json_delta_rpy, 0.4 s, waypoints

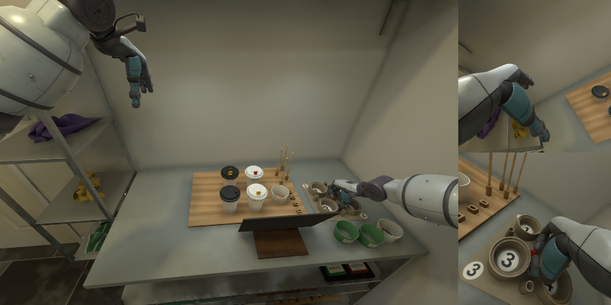R 669 -607 18, 3 7 -100, 100 -3 3, 4, tips 24 39 133, 27 73 136, 8 55 81. L 743 196 562, 0 0 -100, -100 0 0, 119, tips 22 14 152, 30 -130 154, 6 -130 154. Base. Camera 138 -11 748, 81 -10 -58, -12 -99 0

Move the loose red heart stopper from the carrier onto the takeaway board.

{"right": {"position": {"x": 13.3, "y": -1.8, "z": 24.5}, "grip": 0.00, "thumb": {"thumb_x": 0.1, "thumb_y": 2.9, "thumb_z": -0.9}, "index": {"index_x": 0.0, "index_y": -2.6, "index_z": -1.8}, "middle": {"middle_x": 0.0, "middle_y": 0.0, "middle_z": -0.1}}, "left": {"position": {"x": -0.1, "y": 0.2, "z": -0.4}}, "base": {"forward": 0.1, "left": -0.1, "turn_left": 0.0}}
